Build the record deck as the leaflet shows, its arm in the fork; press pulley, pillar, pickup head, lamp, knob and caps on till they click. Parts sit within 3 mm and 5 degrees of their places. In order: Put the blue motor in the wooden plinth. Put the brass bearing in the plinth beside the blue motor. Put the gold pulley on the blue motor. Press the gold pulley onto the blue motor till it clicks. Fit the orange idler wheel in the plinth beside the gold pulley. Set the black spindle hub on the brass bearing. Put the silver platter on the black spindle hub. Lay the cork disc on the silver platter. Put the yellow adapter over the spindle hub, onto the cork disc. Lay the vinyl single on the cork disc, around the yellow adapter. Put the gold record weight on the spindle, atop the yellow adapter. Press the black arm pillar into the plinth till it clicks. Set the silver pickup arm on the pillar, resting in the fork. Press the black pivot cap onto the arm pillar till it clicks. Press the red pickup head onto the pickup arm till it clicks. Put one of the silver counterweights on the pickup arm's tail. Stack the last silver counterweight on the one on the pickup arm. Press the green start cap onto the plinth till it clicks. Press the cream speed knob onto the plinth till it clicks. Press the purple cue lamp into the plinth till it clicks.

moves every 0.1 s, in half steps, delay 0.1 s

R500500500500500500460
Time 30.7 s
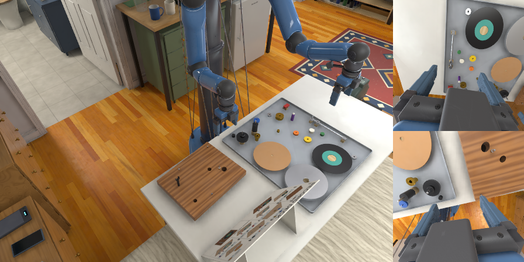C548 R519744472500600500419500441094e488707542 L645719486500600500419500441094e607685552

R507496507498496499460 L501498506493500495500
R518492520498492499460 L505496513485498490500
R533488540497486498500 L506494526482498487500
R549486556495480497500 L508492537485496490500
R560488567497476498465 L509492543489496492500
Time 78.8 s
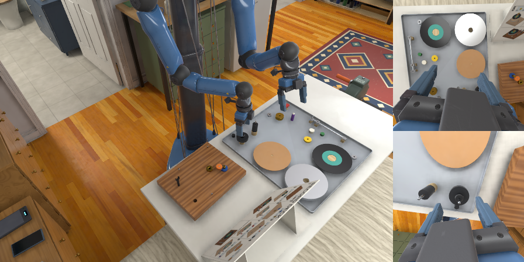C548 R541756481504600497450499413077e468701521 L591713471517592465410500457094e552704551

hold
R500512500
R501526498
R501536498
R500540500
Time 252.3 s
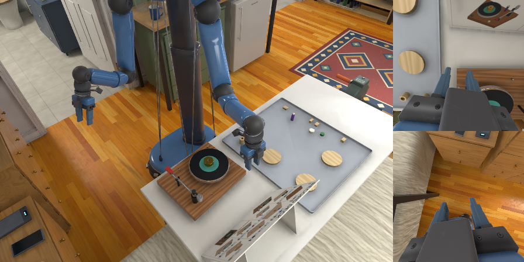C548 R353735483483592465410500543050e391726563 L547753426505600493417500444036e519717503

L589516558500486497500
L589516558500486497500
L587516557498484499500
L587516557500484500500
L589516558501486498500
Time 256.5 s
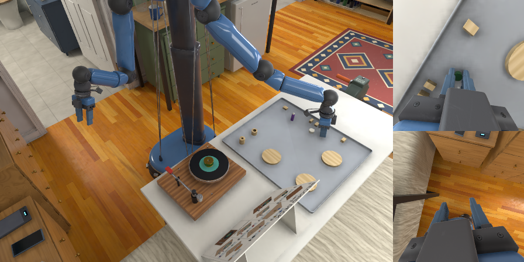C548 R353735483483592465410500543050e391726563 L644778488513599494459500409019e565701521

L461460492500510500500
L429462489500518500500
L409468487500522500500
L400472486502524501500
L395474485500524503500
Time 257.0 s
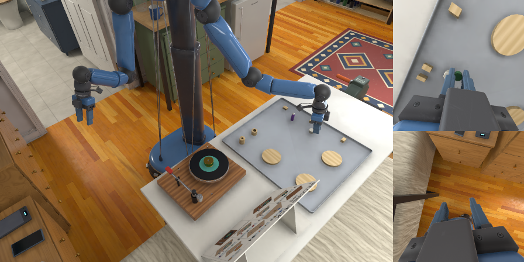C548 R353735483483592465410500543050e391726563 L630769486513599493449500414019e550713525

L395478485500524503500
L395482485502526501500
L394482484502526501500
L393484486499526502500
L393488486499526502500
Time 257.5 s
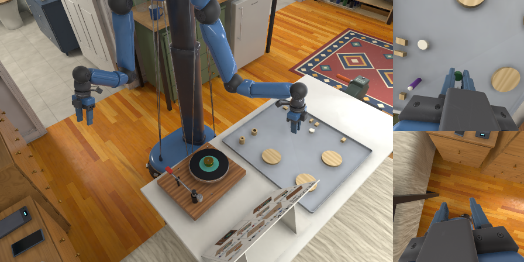C548 R353735483483592465410500543050e391726563 L602763482511599491430501428019e530724530

L394490484500526503500
L394490484502526501500
L394490484502526501500
L394490484499526502500
L394490484499526502500
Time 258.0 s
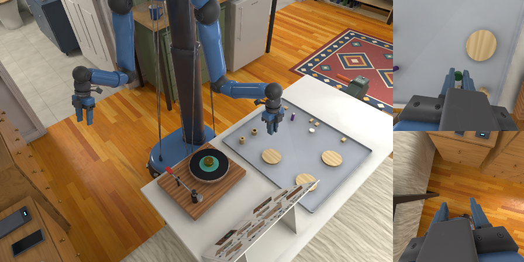C548 R353735483483592465410500543050e391726563 L573759477508599489415501447019e514728537

L393492486500526503500
L393494486500526503500
L392494483499526502500
L392496483500526500500
L393498486500526500500
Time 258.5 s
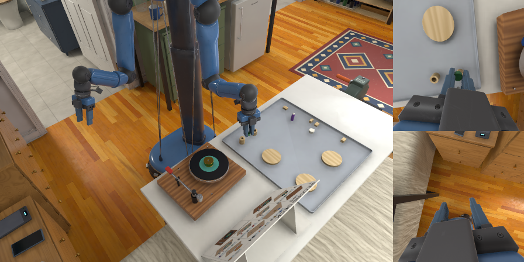C548 R353735483483592465410500543050e391726563 L544757473505599487405501470019e504730545

L393500486500526503500
L392504483500526503500
L392506483499526502500
L394510484499526502500
L403516485500524503500
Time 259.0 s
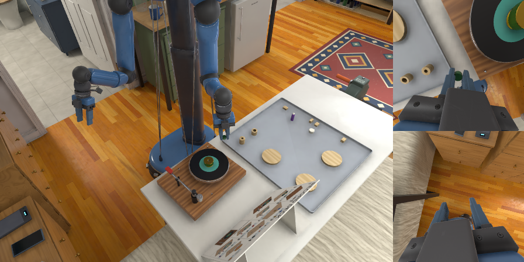C548 R353735483483592465410500543050e391726563 L515758469502599486400501493019e503730550

L418520489500520503500
L449528493499512502500
L478534497
L496524499
hold
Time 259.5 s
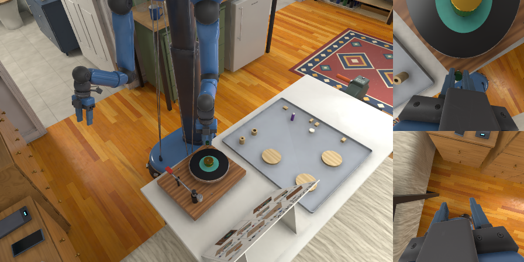C548 R353735483483592465410500543050e391726563 L497764467500599486400501508019e503730551

hold
hold
hold
L500500497
L500504497
L500506500
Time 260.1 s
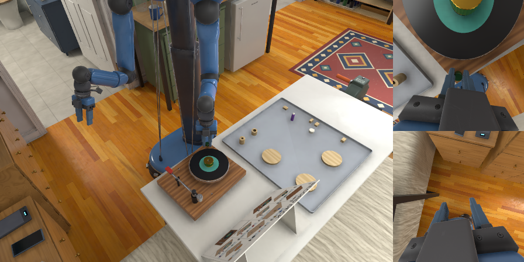C548 R353735483483592465410500543050e391726563 L497765466499599486400500508019e503730551

L500508500
L500508500
L500508500
L500510500
L502510501
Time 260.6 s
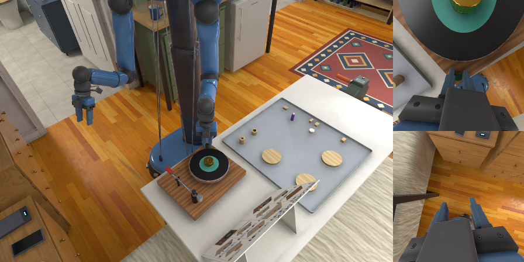C548 R353735483483592465410500543050e391726563 L497768466499599486400500508019e503730552

hold
L500500500
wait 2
L500502500
L500506500
L500508500
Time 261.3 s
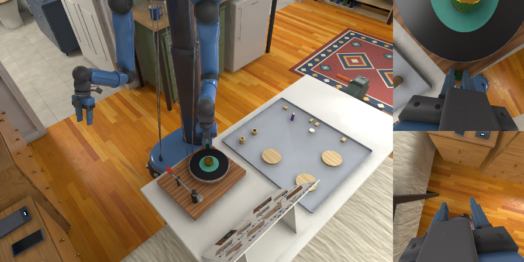C548 R353735483483592465410500543050e391726563 L497769466499599486400500508019e503730552

L499510502
L500516500
L500520500
L500522500
L502524501
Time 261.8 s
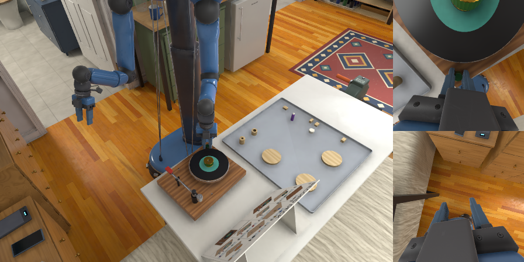C548 R353735484483592465410500543050e391726563 L497770466499599485400501508020e504729552

L500526503
L501502498
L500502500
hold
hold
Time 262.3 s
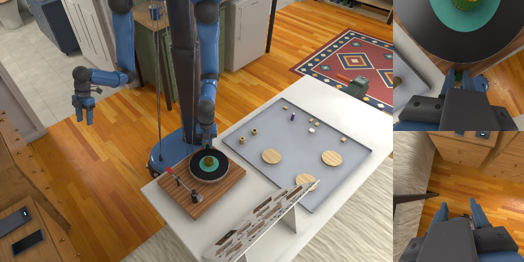C548 R353735483483592465410500543050e391727563 L497770466499599486400500508019e503730552

hold
hold
L500502500500500500510
hold
hold
L499502502
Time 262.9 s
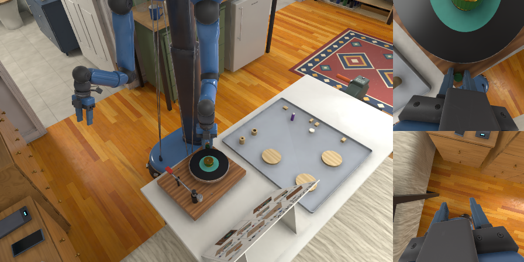C548 R353735483483592465410500543050e391726563 L497770466499599486400500508029e504730552

L499498502
L499482502
L506464502
L530454506501492498500
L556458510503484500500
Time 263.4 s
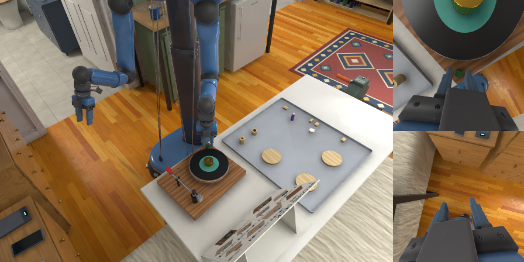C548 R353735483483592465410500543050e391726563 L498765467499599486400500507029e503730552

L582476516502478501500
L598494520502476501500
L604504522503474500500
L604508522504472498500
L604510522502472497500
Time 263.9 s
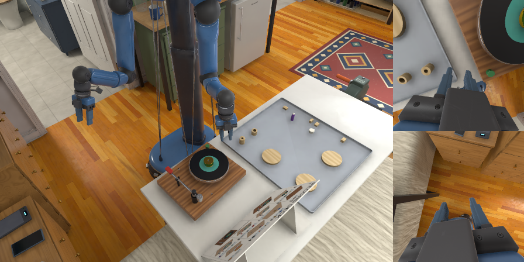C548 R353735483483592465410500543050e391726563 L522761472501599488401499485029e502730552

L605510520501472498500
L605510520503472500500
L605510520503474500500
L605510520503474500500
L604510522503472500500
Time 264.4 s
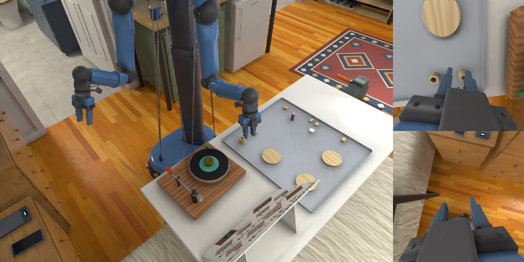C548 R353735483483592465410500543050e391726563 L551764477503599490408499461029e504730546

L604510522501472498500
L605508520501472498500
L605508520503472500500
L605510520503474500500
L605510520503474500500
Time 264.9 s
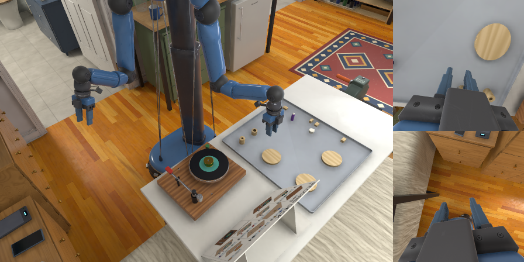C548 R353735483483592465410500543050e391726563 L579767483505600493422499438029e515728537

L605508520503472500500
L604508522503472500500
L604508522500472500500
L603508521500472500500
L604508519503474500500
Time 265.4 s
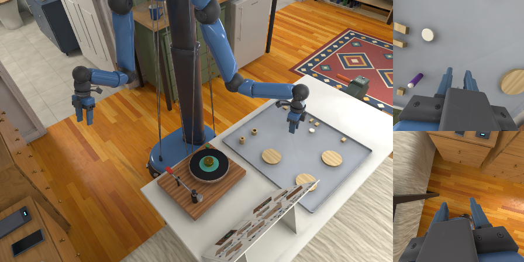C548 R353735483483592465410500543050e391726563 L608769489505600496440499420029e533723530

L595508518503476500500
R500500500 L583506514500478500500
L562504512500484500500
L543502508500488500500
L522500503
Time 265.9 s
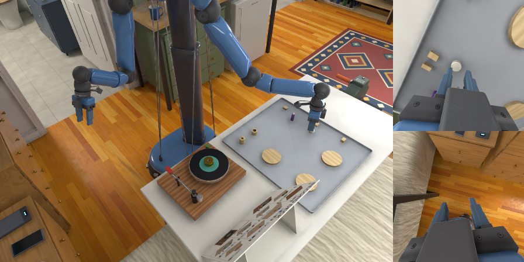C548 R353735483483592465410500543050e391726563 L629771494504600498457500410029e553712526

hold
hold
hold
hold
L500500500501500498513
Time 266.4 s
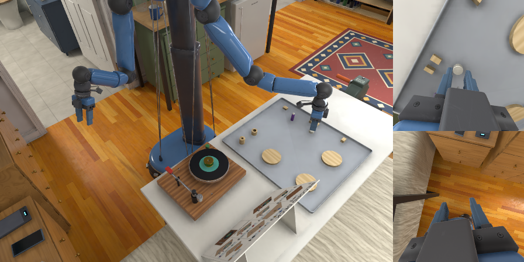C548 R353735483483592465410500543050e391726563 L631771494504600498458500409029e555710526

hold
hold
hold
hold
hold
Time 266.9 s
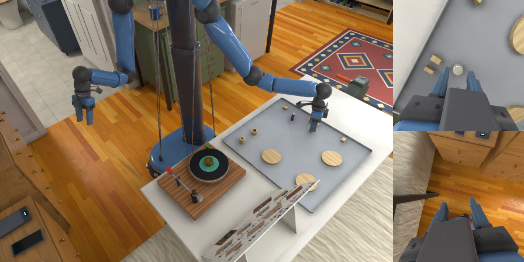C548 R353735483483592465410500543050e391726563 L631771494505600499458501409042e555710526

L500502500
L500510500
L499518502498500499500
L499524502
L500528500
L501522498
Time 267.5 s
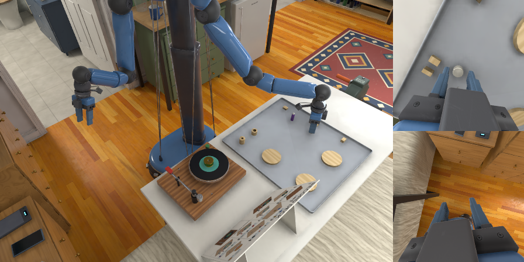C548 R353735483483592465410500543050e391726563 L631775494505600498458500409042e554711526

L500516500
hold
hold
L500500500500500500460
L500500500500500500460
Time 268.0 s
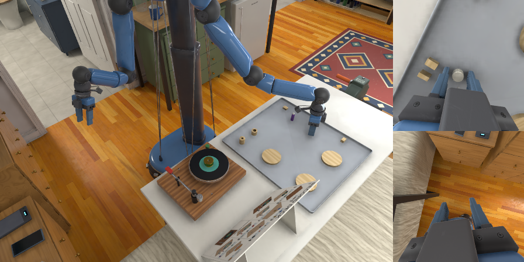C548 R353735483483592465410500543050e391726563 L631779494505600498458500409042e555710526

L500500500500500500460
hold
hold
L500498500500500500469
hold
L498488499
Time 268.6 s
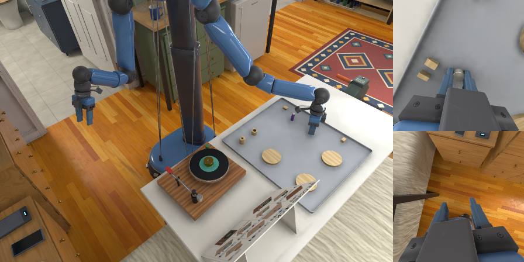C548 R353735483483592465410500543050e391726563 L631779494505600498458500409025e555710526

L494472498500502500500
L474460492500506500500
L447456482500514500500
L422456475500520500500
L411458469500522503500
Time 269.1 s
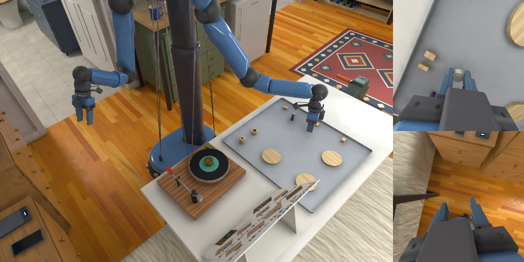C548 R353735483483592465410500543050e391726563 L625771492506600498454501411025e549714526

L405460468500524503500
L404464467500524503500
L402468465500524503500
L400468464500526500500
L400472464497526498500
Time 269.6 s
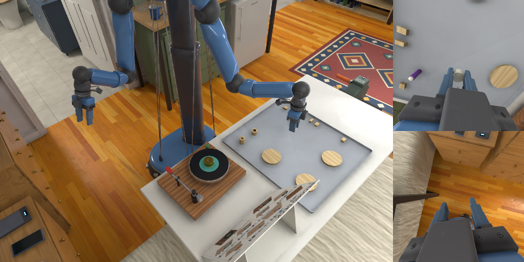C548 R353735483483592465410500543050e391726563 L600760483505600497435500424025e533722528

L400474464495526494500
L402478463491526491500
L400480461489526492500
L400484461490526493500
L400486461492526494500
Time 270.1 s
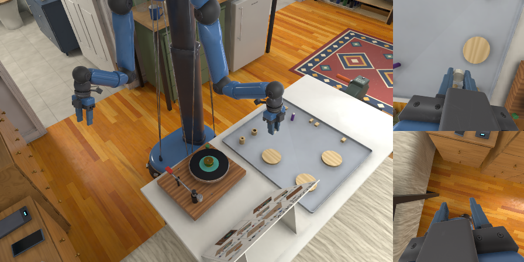C548 R353735483483592465410500543050e391726563 L573753473510599489419502442025e517727533

L400486461491526496500
L398488460491526499500
L397488462493526500500
L397488462493526500500
L396488461493528500500
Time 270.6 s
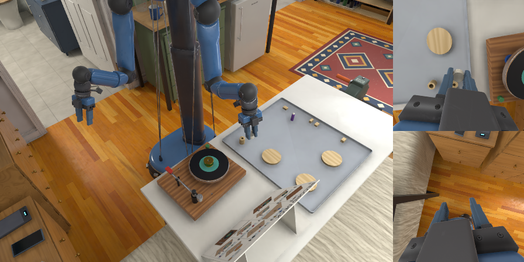C548 R353735483483592465410500543050e391726563 L545750462511597479407502463025e508729538

L396490461494528501500
L396492464496526502500
L396494464498526503500
L394498462500528503500
L394500462503528502500
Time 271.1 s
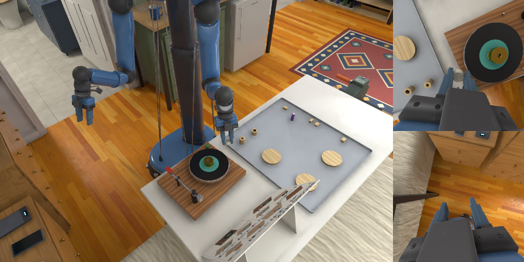C548 R353735483483592465410500543050e391726563 L517747452505596473401501487025e505729537

L396504464506526502500
L395508465508526503500
L395510468512526501500
L398514467513526499500
L398520467516526499500
